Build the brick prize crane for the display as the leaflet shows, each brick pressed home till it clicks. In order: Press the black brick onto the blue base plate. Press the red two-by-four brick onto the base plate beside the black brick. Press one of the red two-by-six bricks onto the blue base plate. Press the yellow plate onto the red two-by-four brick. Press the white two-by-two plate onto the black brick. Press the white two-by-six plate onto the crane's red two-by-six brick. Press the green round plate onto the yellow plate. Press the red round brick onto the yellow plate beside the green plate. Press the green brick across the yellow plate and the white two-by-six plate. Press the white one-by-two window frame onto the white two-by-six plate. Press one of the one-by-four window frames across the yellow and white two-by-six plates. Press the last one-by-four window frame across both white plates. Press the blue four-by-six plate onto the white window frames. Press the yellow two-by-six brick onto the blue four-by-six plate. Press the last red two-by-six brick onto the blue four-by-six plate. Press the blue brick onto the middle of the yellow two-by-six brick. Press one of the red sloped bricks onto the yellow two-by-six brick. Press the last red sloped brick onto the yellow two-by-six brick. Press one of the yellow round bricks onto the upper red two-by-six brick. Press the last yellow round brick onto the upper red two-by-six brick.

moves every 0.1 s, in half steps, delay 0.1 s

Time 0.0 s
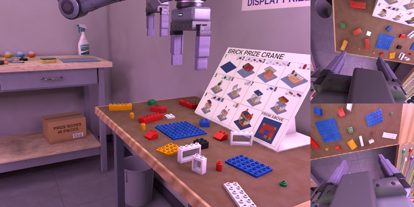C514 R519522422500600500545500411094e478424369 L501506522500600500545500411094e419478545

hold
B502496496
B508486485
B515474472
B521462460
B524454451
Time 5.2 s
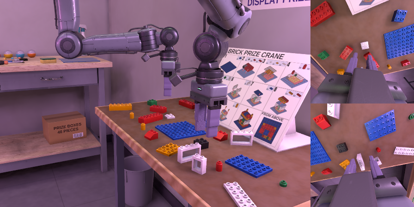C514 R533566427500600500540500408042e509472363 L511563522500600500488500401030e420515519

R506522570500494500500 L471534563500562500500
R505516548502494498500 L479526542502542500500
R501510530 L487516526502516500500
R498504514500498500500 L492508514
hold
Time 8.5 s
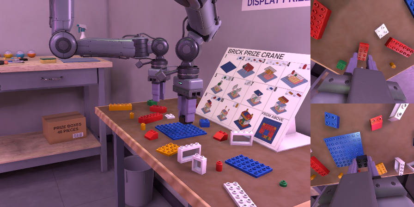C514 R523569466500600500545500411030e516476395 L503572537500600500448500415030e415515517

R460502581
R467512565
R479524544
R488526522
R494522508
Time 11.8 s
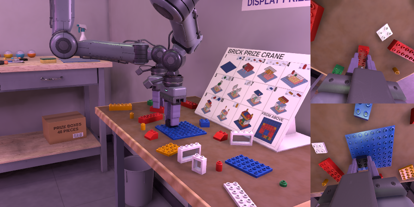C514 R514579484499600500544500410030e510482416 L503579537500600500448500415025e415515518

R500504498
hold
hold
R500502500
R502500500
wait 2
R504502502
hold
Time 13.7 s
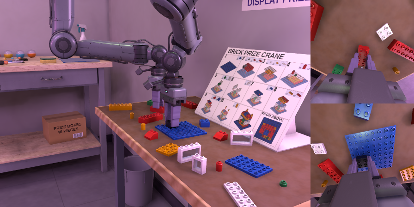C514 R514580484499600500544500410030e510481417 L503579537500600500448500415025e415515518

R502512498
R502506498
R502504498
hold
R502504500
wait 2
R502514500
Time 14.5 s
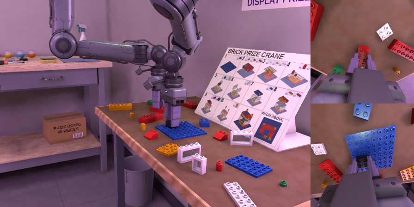C514 R514580484500600500544500410030e510481416 L503579537500600500448500415025e415515518

R502522500
R502524500
R502522500
R502514500
R502506500
R502504500
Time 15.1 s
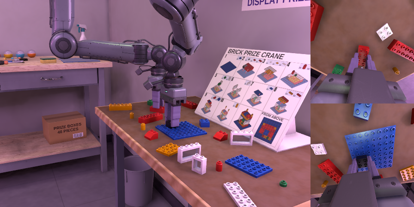C514 R514580484500600500544500410030e510482417 L503579537500600500448500415025e415515518

hold
hold
R502504500502500498510
R502504500502500498509
hold
hold
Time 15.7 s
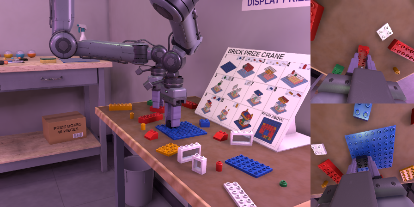C514 R515580484500600500544500410040e510482416 L503579537500600500448500415025e415515518

R500500500
hold
R500488500500500500507 L502490498500502500500
R500470500 L502472492
R500458486500498500500 L507454474500506500500
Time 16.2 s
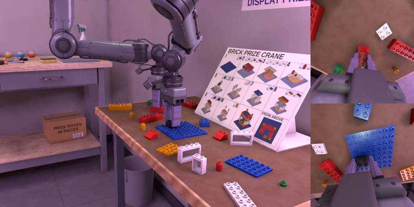C514 R514578484500600501544500410039e510482416 L503577537500600500447500415025e415515518

R495460458500494500500 L513444450500512500500
R490470430498488500500e520486432 L520454426498518500500
R488484412498484500500e516486418 L524478407498524500500
R488494406500484502500e508490408 L526494399500526500500
R486500404500484502500e500492406 L526500397500526500500
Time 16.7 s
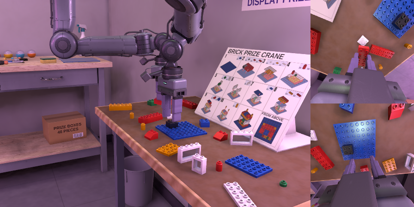C514 R513570468501600500552500415046e515478401 L508566519500600500434500425025e417515517

R484502404500482500500e496490408 L526502397500526500500
R484502404500482500500 L528500397498526500500
R488502404500484500500 L528500397498526500500
R486502402498484502500 L528500395498526500500
R486502410498484502500 L524500405500524500500
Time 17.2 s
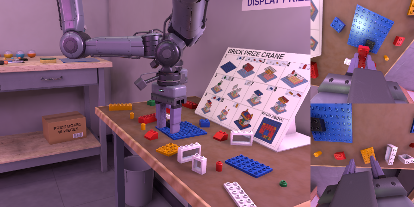C514 R509570441500600500565500424046e513475375 L515567490500600500418500443025e427515516

R488500424500486500500 L520500420500520500500
R493502442500490500500e483478446 L515506442500514500500
R495502462500492500500 L509514466498508500500
R498502482 L504516488498504500500
R498502494 L502508498
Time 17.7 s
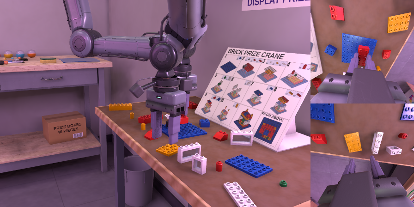C514 R506571425500600500573500432046e508470358 L519569473500600500410500456025e438513511

hold
hold
hold
R500500500 L500508500502500500500
L502518500
L502526500502500500500
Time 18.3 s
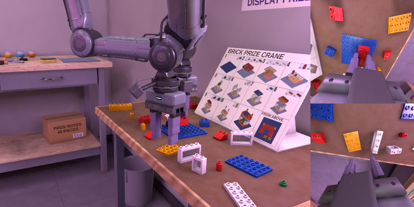C514 R506571424500600500573500432046e507469357 L520570473500600500410500456025e439513512

L500528500
L500522500
L500514502
L498506504
hold
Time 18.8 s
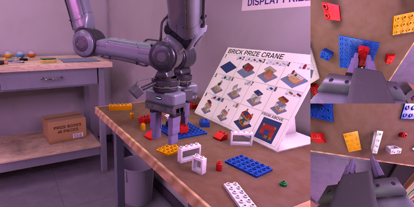C514 R506571424500600500573500432046e507469357 L520576473500600501410500456025e440513513

L498500500
L498500496
L502500496
L504502498
L504502500
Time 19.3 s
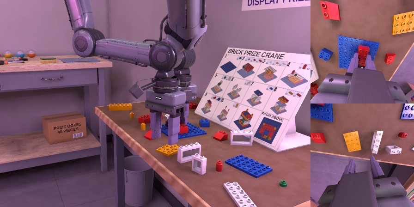C514 R506571424500600500573500432046e507469357 L520576473500600501410500456025e440513513

L502504504
L500518504
L498532502
L498536502
L498534502
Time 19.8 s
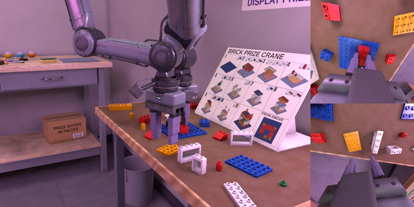C514 R506571424500600500573500432046e507469357 L520576473500600501410500456025e440512513

L498522502
L498510502
L498508502
hold
hold
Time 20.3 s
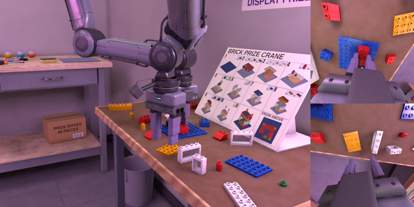C514 R506571424500600500573500432046e507470357 L520576473500600501410500456025e440513513

hold
L498502502
L498500504500498498500
hold
hold
L498502500
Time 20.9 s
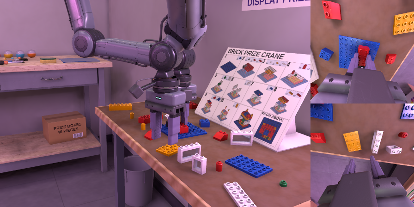C514 R506571424500600500573500432046e507469357 L520576474500600501411501455025e439513513

L498502502
L498502500
L498502498
L500502496
L502502496
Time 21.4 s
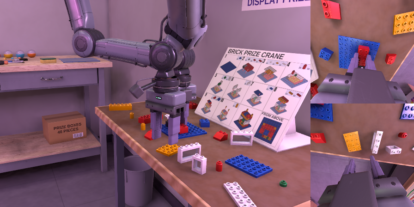C514 R506571424500600500573500432046e507469357 L520576474501600501411501455025e439513514

L504502498
L504504502
L502520502
L498536502
L498534502
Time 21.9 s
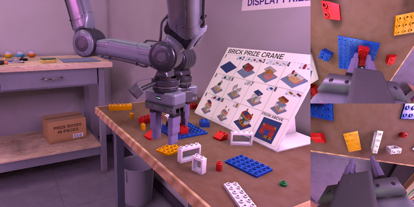C514 R506571424500600500573500432046e507469357 L520577474500600501411500455025e440513513

L498530502
L498518502
L498504502
L498502502
hold
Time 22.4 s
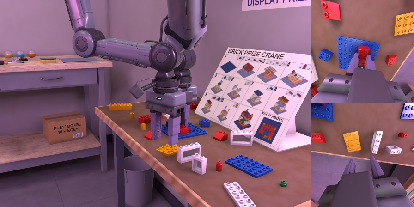C514 R506571424500600500573500432046e507470357 L520577474500600501411500455025e440513513

hold
hold
L500502502502500500510
L500502502502500500509
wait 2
L498502500
